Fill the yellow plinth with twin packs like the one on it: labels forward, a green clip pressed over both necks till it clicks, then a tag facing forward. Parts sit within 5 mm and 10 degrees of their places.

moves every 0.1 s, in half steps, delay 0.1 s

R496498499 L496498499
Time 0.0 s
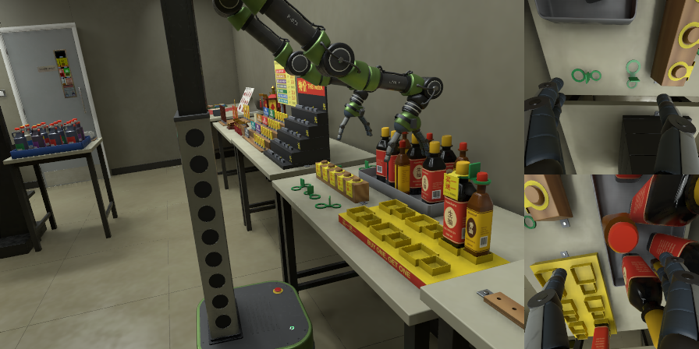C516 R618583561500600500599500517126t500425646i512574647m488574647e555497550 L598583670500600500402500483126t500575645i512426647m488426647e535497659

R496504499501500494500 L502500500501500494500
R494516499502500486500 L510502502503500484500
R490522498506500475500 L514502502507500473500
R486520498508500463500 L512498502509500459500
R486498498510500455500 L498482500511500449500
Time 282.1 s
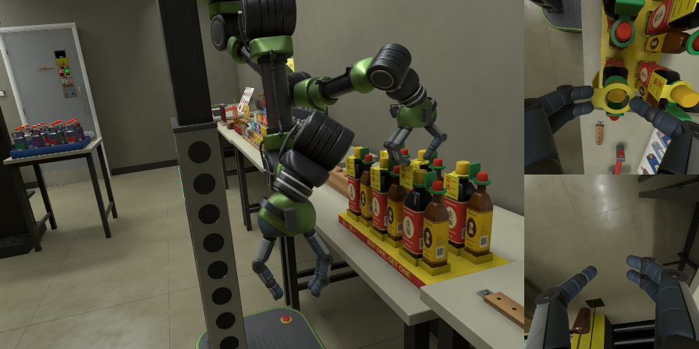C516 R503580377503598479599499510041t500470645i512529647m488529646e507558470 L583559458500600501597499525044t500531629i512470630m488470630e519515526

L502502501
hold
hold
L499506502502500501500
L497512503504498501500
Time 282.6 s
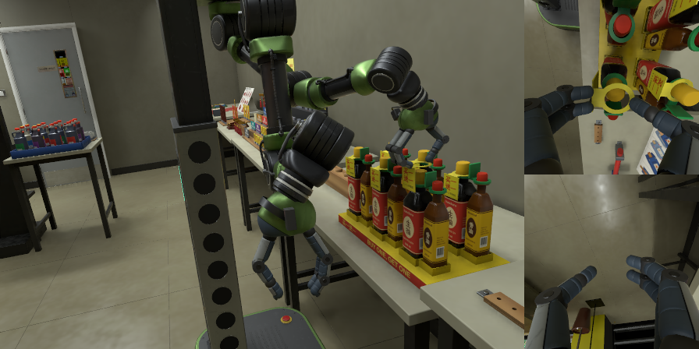C516 R503580377503598479599499510041t500470645i512529647m488529646e507558470 L584560458501600500597499525044t500531629i512470630m488470630e519514526

L497520503506498502500
L497524503
L498528501
L498528501
L498528501
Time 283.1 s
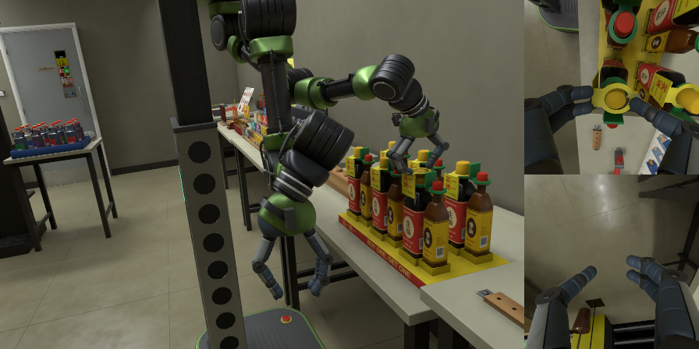C516 R503580377503598479599499510041t500470645i512529647m488529646e507558470 L584565458500600503597499525044t500531629i512470630m488470630e520512525

L497528503
L497528503
L497524503
L498516501
hold
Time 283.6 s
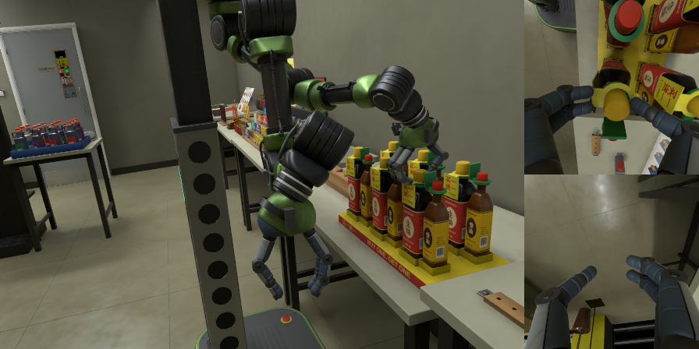C516 R503580377503598479599499510041t500470645i512529647m488529646e507558470 L584571458501600503597499525044t500531629i512470630m488470630e520512524

hold
L497500503
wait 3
L497498503t500498500i500501500m500501500
L497494503t500500501i500501500m500501500
L497484503t500502500i500498501m500498501
L498468501t500503501i500497502m500497502
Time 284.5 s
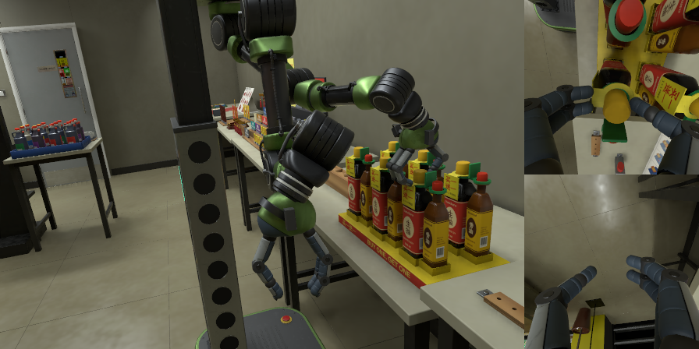C516 R503580377503598479599499510041t500470645i512529647m488529646e507558470 L584571458500600503597499525044t500531629i512470630m488470630e520512524

L498450501t500503502
L497436503
L498436514501498498500m500499501
L500442531501494498500
L505454568499488498500
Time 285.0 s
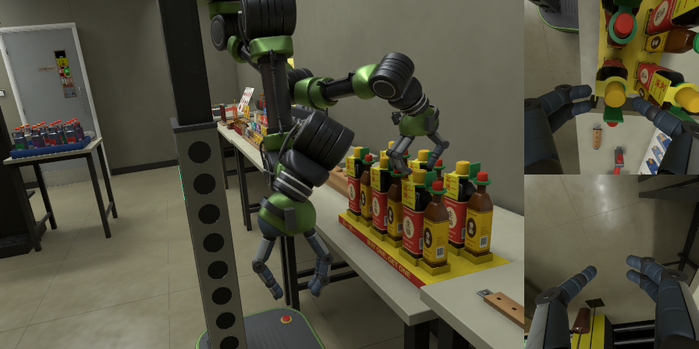C516 R503580377503598479599499510041t500470645i512529647m488529646e507558470 L584561458501600503597498526051t500535632i512467632m488467632e519514525

L508460602499482498500
L509468637499476496500
L510474656499472496500
L511480669500470494500
L509482674498468493500
